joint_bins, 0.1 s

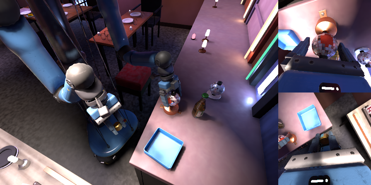R joints -3 9 130 0 -112 -167, 508 -192 209, 44 2 -90, -15 -98 -10, 29. L joints -10 11 104 0 -92 0, 569 129 93, 38 -7 -92, 18 98 0, 94. Torso joints 800. Base. Camera 733 -319 659, -44 50 -74, 79 61 -5

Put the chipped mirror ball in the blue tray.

128 128 128 128 128 128 0 128 128 127 128 129 128 236 128 128 128 128
